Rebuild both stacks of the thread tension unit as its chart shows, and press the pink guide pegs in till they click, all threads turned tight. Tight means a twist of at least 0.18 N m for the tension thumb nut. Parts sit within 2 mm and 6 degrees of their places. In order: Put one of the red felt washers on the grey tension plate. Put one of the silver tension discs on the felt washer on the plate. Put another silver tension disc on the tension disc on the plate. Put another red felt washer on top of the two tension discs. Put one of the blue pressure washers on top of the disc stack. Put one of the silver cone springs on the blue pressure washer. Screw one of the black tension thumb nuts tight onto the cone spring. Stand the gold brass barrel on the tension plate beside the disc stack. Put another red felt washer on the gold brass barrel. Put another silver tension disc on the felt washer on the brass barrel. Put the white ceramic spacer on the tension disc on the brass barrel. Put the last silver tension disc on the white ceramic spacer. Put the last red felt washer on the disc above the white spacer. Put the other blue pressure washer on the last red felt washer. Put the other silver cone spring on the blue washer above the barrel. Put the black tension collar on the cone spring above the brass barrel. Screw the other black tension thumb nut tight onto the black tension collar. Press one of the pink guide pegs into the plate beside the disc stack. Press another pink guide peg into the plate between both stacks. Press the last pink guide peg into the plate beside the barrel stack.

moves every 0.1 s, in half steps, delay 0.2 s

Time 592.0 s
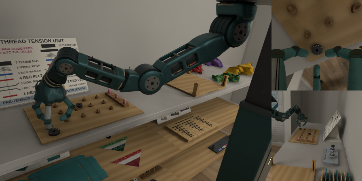C522 R438602394500600500595500468045t500469636i527515636m473516636e516559408

R502534499
R500542500
R500536500
R501524502
R500512500
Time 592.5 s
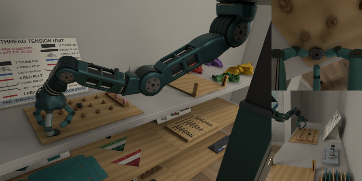C522 R438609394501600500595499468045t500469636i527515636m473516636e517560409

hold
R500500500
Rt500501500i498499500m502499500
Rt500503500i496498500m504498500
hold
Rt500505500i496498500m504498500
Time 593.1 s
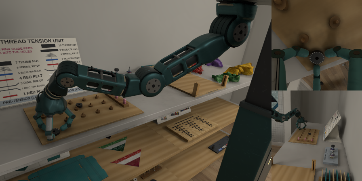C522 R438612394500600500595500468044t500469636i526515636m474515636e517561409

Rt500504500i496498500m504498500
R500500500t500504500i496498500m504498500
Rt500499500i499500500m501500500
Rt500501499i497498498m503498498
Rt500503498i494497496m506497496
Rt500504498i494496496m507496496
hold
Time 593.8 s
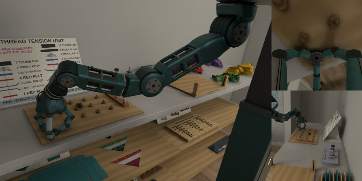C522 R438612394500600500595500468034t500474636i521512636m478513636e517561409

hold
R500488500m505497497
R500474500
R500456500
R500438500
R500414500
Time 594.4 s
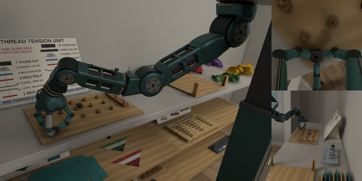C522 R438609394500600500595500468032t500474636i521512635m480512635e517561409

R503400505
R510406529500504500500
R520428558500508500500
R529460585502512499500
R535488602501516497500
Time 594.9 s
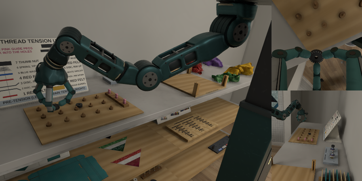C522 R440586398499600500594501466032t500474636i521512635m480512635e514556409

R537502609501518497500
R537502609500518500500
R537500609500518500500
R538500608501518497500t500504498i496496498m504497498
R537500606501520497500
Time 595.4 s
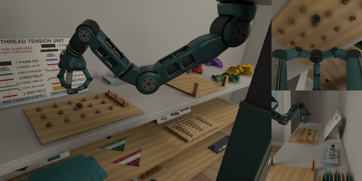C522 R448582422499600500589501454032t500474636i521512635m480512635e517564421

R536502607502520499500
R536500607502520499500t500504497i496496497m504497497
R537500606502520499500i496496497m504497497
R537500606500522500500i496496497m504497497
R537500609500522500500i496496498m504496498
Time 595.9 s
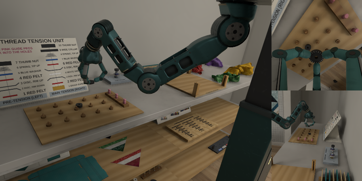C522 R459583453500600500578500437032t500474636i521512636m480512636e520570436

R537500609502522499500i496496498m504496498
R537500606502522499500i496496498m504496498
R537500606500522500500i496496497m504496497
R536500607500520500500i496496497m504496497
R536500607502520499500i496495497m504496497
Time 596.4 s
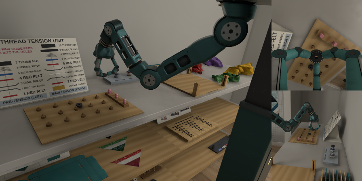C522 R469583482500600500563500423032t500474636i521512636m480512636e524571451

R537498606502520499500i496495497m504496497
R537498606500520500500i496495497m504496497
R537500606500520500500i496495497m504496498
R537500606500520500500i496495497m504496498
R536498607503518501500i496495497m503496498
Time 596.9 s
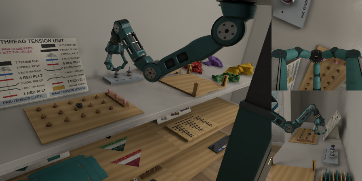C522 R478583510500600499548499412032t500474636i521512636m480512636e529568466

R536498607503518501500i496495497m503496497
R537500606502516499500i496495497m503496497
R537500606501516502500i496495497m503496497
R537500606501516502500i496495497m503496498
R536498607503514501500i496495497m503496498
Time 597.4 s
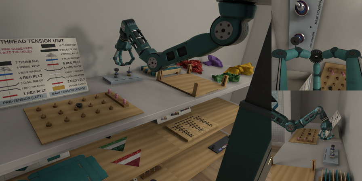C522 R488583539501600499533499406032t500474636i521512636m480512636e533560481

R535498602503512501500i496495497m503496498
R529500585503510501500i496495497m503496498
R521500562503508501500i496495497m503496498
R510498533i496495497m503496498
Ri496495497m503496498
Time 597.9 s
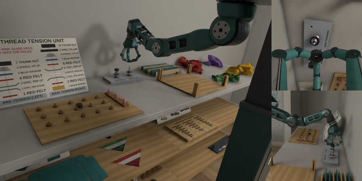C522 R497583564500600499522499402032t500474635i521512636m480512636e538545495

R497500499500500500500i496495497m503496498
Ri496495497m503496498
Ri496495497m503496498
R500502500i496495497m503496498
R502516499i497495497m503496498
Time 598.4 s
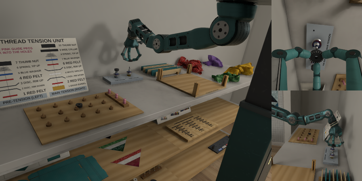C522 R498583567500600500521500402032t500474636i521512636m480512636e539541498

R502530499i497495497m503496498
R500538500i497495497m503496498
R500536500i497495497m503496498
R500532500i497495497m503496498
R500526500i497495498m503496498
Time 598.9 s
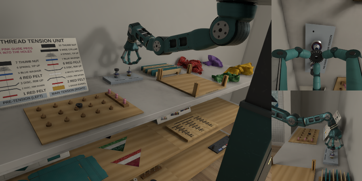C522 R498589567500600500521500402032t500474636i521512636m480512636e539543497

R500520500i497495498m503496498
R499520498i497495498m503496498
R500514500i497495497m503496498
R500508500i497494497m503496498
Ri497494497m503496498
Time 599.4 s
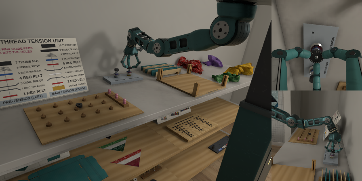C522 R498595567500600500521500402032t500474635i521512636m480512636e539545496

Ri497494498m503496498
Ri497494498m503496498
Ri497494498m503496498
Rt500503498i498496498m502497498
Rt500501499i499499499m501499499
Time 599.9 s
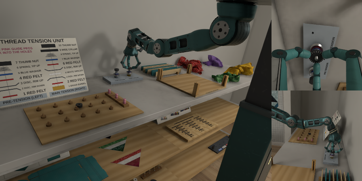C522 R498596567500600500521500402032t500474635i521512636m480512636e540546496

Rt500499500i501500500m499500500
Rt500498500i501501500m499501500
Rt500497500i502501500m498501500
Rt500495500i505503500m495503500
Rt500497501
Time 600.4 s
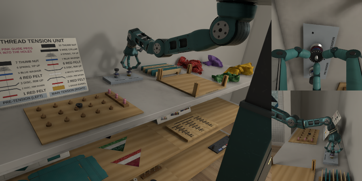C522 R498596567500600500521500402034t500473635i521512636m479512636e540546496

Rt500498501m496502501
R500496500i502501501
R500474500
R497448495t500501500i498499500m502499500
R486438469503504501500t500503500i497498500m503498500
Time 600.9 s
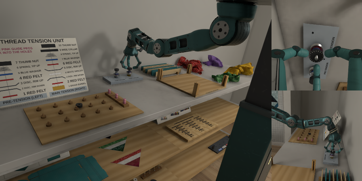C522 R498596567500600500521500402044t500469636i526515636m474515637e539546496

R476444440504508502500
R465466414504510502500i498499499m502499499
R459488403504510502500t500504499i496498498m504498498
R456502398503510505500t500500499i499499500m501499500
R456502398503510505500t500502499i497498499m503498499
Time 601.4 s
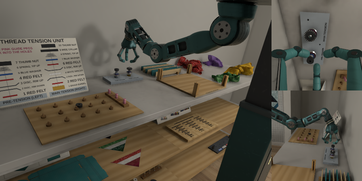C522 R492582553498600503515503401038t500472636i523513636m477513636e536551491

R458502397502510503500t500499501i502501501m498501501
R458502397500508504500t500500501
R458502397501508506500
R457500400501508506500
R457500400500506507500
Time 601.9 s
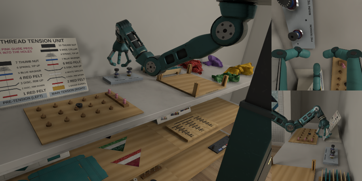C522 R481583527493600507507507400036t500473636i523513636m477513636e530563474

R457500400500506507500
R459502399500506507500
R459500399499504505500
R459500399497504507500
R457500400498504508500
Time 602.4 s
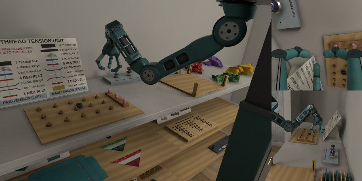C522 R469583500486599508500509400037t500473636i523513636m477513636e525568459

R458500402498506508500
R460500401495506508500
R458500402495504508500
R458500402495504508500
R457500400493504509500
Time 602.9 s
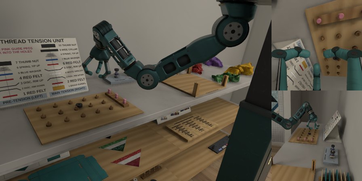C522 R458583473480598507494506400037t500473636i523513636m477513636e520568444

R459504403492504507500
R465520418495504499500
R472540437494504490500
R481562465494502478500
R491572489496500470500
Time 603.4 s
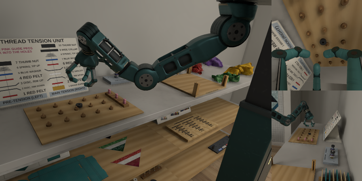C522 R447586449477597504490501400037t500473636i523513636m477513636e516564431

R497566499497500472500
R498548501497500479500
R500526500
R500508500498500497500
R501500502500500500500
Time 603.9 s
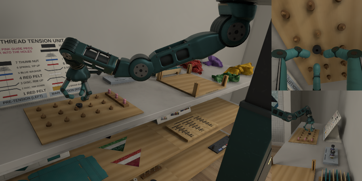C522 R446601446500600500490500401037t500473636i523513636m477513636e510555429

R501498502
hold
hold
R500516500
R500532500
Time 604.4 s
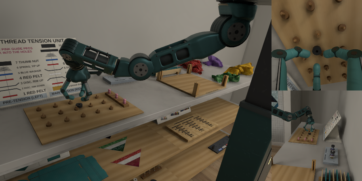C522 R446602446500600500490500401037t500473636i523513636m477513636e510554430

R500540500
R500538500
R500530500
R500518500
R502508499
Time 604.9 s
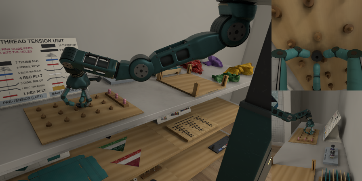C522 R446610446500600500490500401037t500473636i523513636m477513636e510555429

hold
R500500500
hold
Rt500505500i496498500m504498500
hold
Rt500505500i496498500m504498500
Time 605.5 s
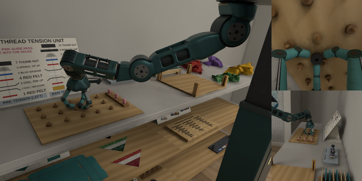C522 R446612446500600500490500401037t500473636i523513636m477513636e510556429

Rt500503500i496498500m504498500
Rt500498500i496498500m504498500
Rt500499500i499500500m501500500
Rt500502498i497498497m503498497
Rt500505497i493496495m507496495
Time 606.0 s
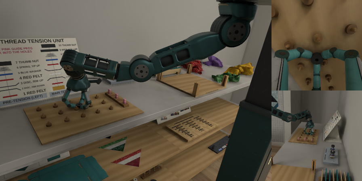C522 R446612446500600500490500401027t500477637i519511637m482511637e510556429

Rt500506496i491495494m509495494
Rt500505497
Ri492496496m507496496
Rt500504498
hold
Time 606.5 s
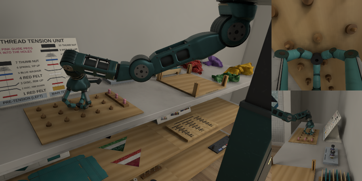C522 R446612446500600500490500401025t500479635i518510636m483510635e510556429

hold
R500488500
R500474500
R500456500499500503500
R500440500501500509500
R503422501502500520500
R505408501504500530500
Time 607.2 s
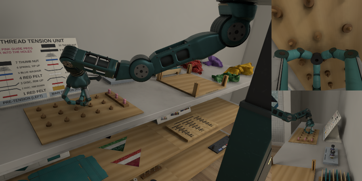C522 R446608446500600500490500401025t500479635i518510636m483510635e511556429

R513414513504500530500
R519428533505498525500
R529456564504496511500
R538480591506494499500
R541496604507494491500
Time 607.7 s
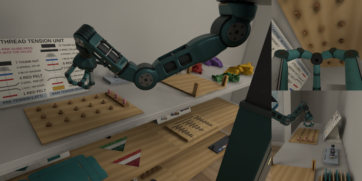C522 R448585449476597503490501400025t500479635i518510636m483510635e516564430

R542500605507496491500
R543500604504496491500
R545500603504494491500
R543500604504494491500
R543500604502496492500
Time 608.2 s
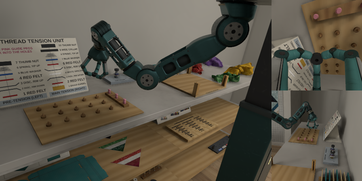C522 R459583475480598507495506400025t500479635i518510636m483510635e520568444

R543498604502496492500
R543500604502494492500
R543500604500494493500
R543498604500494493500
R543498604500494493500
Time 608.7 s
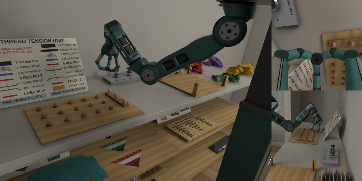C522 R470583503488599507501508400025t500479635i518510636m483510635e525568459

R545500603499494494500
R545500603499492494500
R543500604499492494500
R542498603497492495500
R543498604497490495500
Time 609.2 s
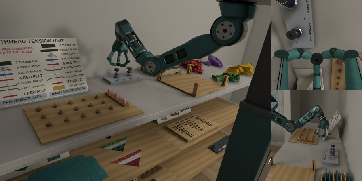C522 R482583531494600505508506400025t500479635i518510636m483510635e530562476

R543500604498488497500
R542500603498488497500
R537498585496492498500
R526498564497494499500
R513498534500496500500
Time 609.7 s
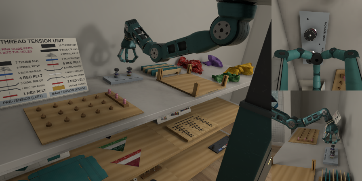C522 R494583559499600501517501402025t500479635i518510636m483510635e536549492

hold
hold
hold
R500512500507500503500
R500524500510500506500
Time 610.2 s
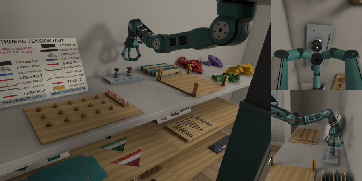C522 R498582567500600500520500402025t500479635i518510636m483510635e539541498

R499530498
R499528498
R500530500
R500530500
R500526500
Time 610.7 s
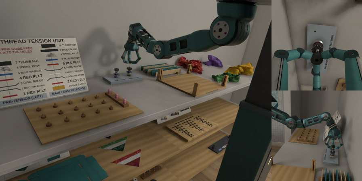C522 R498588567497600504520505402025t500479635i518510636m483510635e540548495

R500522500
R500512500
R500504500
hold
hold
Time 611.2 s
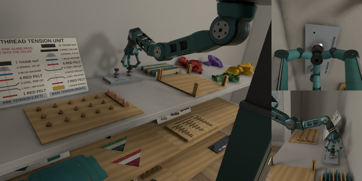C522 R498594567498600504520505402025t500479635i518510635m483510635e540550495

R500502500499528503500
R500502500499556503500
R500502500498568501500
R500502500498564501500t500503498i494497497m506498497
R500502500498542501500t500501499i498499499m502499499
R500500500500520500500t500499500i501500500m499500500
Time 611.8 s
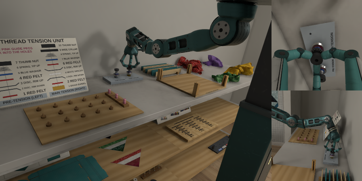C522 R498594567497600504495504400025t500479635i518510635m483510635e537544495

R500498500500508500500t500499500
R498498501t500498500i501501500m499501500
R489498504501492502500t500498500i502501500m498501500
R478498502504478502500t500498500i502501500
R471500482503472501500
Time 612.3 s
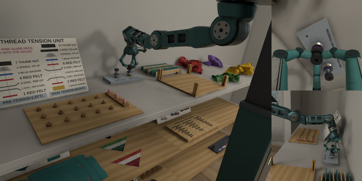C522 R498594567498600504468503405028t500477636i519511635m481511636e534536496

R472500461502470499500
R501500474501470497500i498499499
R537502496501470497500
R566502510501470497500t500503499
R581502510501470497500t500505498
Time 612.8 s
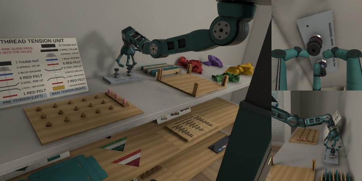C522 R493593563496600505488505401034t500472637i522513635m479512636e535547492

R543502514500470500500t500508496
R487498529503472501500t500504498
R460500538502480499500t500499500
R460500547m502499499
R473502549
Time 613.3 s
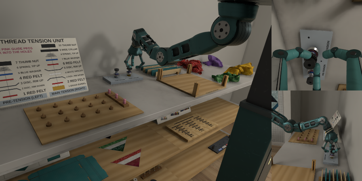C522 R503594567496600505519506402033t500477634i521512635m477513636e543554494

R484500516m504498497
R491494473m501499500
R488498444t500500501i501500501m500500501
R477500437m499501501
R478502448
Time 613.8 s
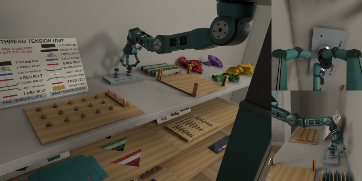C522 R496594572497600506522507403033t500475635i522513636m479512635e539544497

R510502482i496498498
R547502509i499499499
R569500517
R566502517
R519500521t500507497
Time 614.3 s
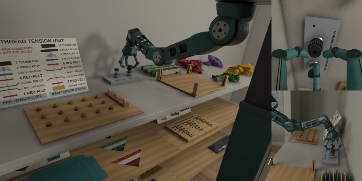C522 R495594563496600507523507403035t500473637i522513636m478513636e541556491

R473496532t500502499
R458500539i500500501
R465502546t500499500m504498499
R478502537m505497499
R487498498
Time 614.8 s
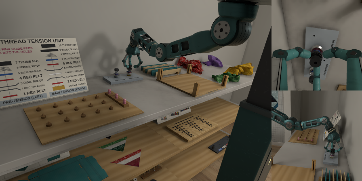C522 R500594568496600506523506403037t500475636i522513636m474515638e542549496

R491494461m501500500
R484498442
R472502437
R486502457i496498498
R524502493i496498498
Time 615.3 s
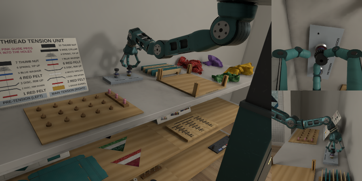C522 R496594568496600506522507403037t500474636i526515638m478512636e540549495

R558500515i499499499
R574500514t500501500
R554504517
R499500526t500506498
R463496536t500502500
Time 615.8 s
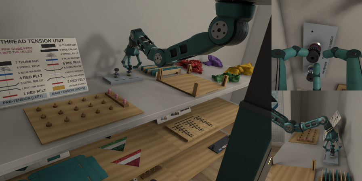C522 R499594565496600507523508403038t500469638i522513636m478513637e544558492

R459498541t500500501
R469504546t500499500
R483502526m504498498
R489496486
R489496453i501500500
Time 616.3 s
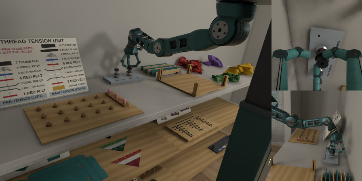C522 R497594572497600506523506403036t500475637i522513636m476514637e540542498

R481500441m499500500
R473502439
R497502467i496497498
R536502502
R563500516i499499500
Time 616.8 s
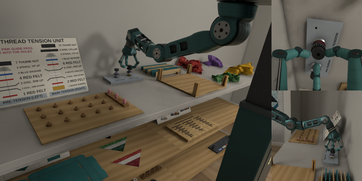C522 R494594565496600506522507403037t500474636i526515638m478513636e539552492

R574502514
R538502517t500507497
R485498530
R460498538t500501500
R463500543
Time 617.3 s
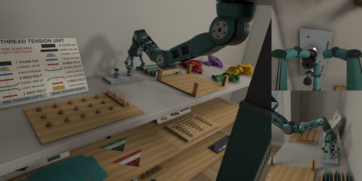C522 R504595566496600506522507403035t500474636i522513636m477513636e545558493

R474502543m505497498
R485500514t500499500m505497499
R489496474m502499500
R487498447
R478500439m499501500
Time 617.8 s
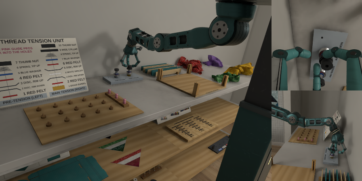C522 R496595574497600505522506403035t500475636i522513636m477513636e539540499

R477502446
R507502477
R545502508
R566500517
R567502516t500503499
